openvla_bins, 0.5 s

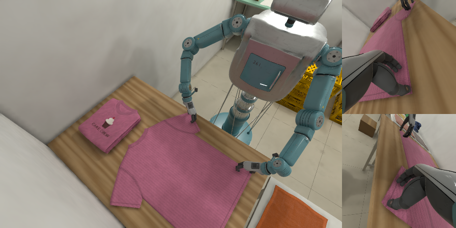R 140 19 1251, 0 56 83, 33 78 -53, 54, tips 15 12 124, 21 81 125, 4 81 125. L 433 329 1042, 0 56 83, 96 23 -16, 53, tips 15 -12 124, 21 -81 125, 4 -81 125. Base. Camera 1864, 0 -56 -83

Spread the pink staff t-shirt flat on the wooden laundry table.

128 127 126 128 128 128 144 128 128 128 128 128 128 128 128 128 128 127 126 128 127 128 144 128 128 128 128 128 128 128 127 129 128 128 128
